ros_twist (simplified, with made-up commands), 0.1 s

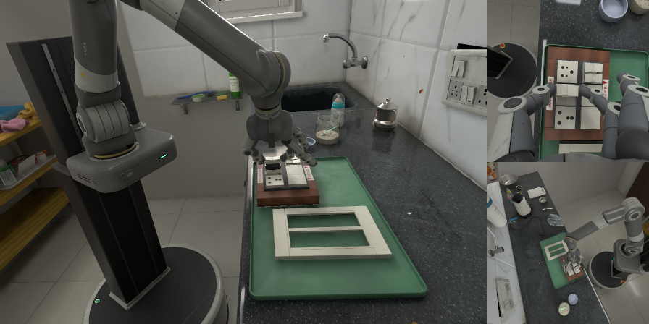R 505 203 85, -19 39 -90, 84 54 5, 40, tips 0 -33 175, 30 97 176, 0 30 177, -30 105 172. Base. Camera 864 -397 444, -54 70 -46, 82 57 -9

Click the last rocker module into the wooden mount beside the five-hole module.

twist: {linear: {x: -0.003, y: -0.003, z: -0.023}, angular: {x: 0.00, y: 0.00, z: 0.00}}
gripper: {position: 0.025}
thumb: {thumb_x: 0.000, thumb_y: 0.000, thumb_z: 0.000}
index: {index_x: 0.000, index_y: 0.000, index_z: 0.000}
middle: {middle_x: 0.000, middle_y: 0.000, middle_z: 0.000}
ring: {ring_x: 0.000, ring_y: 0.000, ring_z: 0.000}
cmd_vel: {linear: {x: 0.000, y: 0.000}, angular: {z: 0.00}}
